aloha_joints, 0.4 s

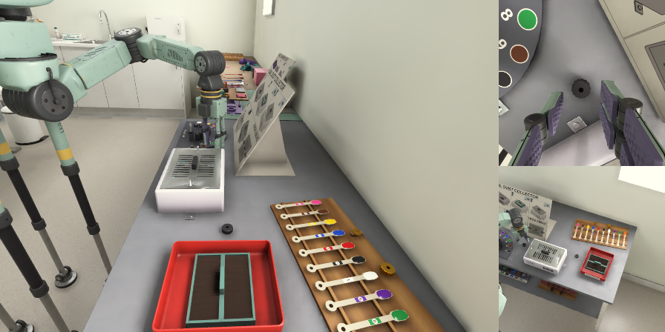R joints -78 108 87 113 73 84 -101, 653 150 64, 2 -1 -100, 92 -40 2, 40. Torso joints 597. Base. Camera 827 -601 415, -5 86 -50, 99 9 5
[-1.359, 1.885, 1.526, 1.965, 1.267, 1.473, -1.759, 0.33, 0.597, 0.000, 0.000, 0.000]

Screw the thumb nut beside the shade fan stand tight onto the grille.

[-1.344, 1.889, 1.542, 1.954, 1.264, 1.481, -1.793, 0.33, 0.597, 0.000, 0.000, 0.000]
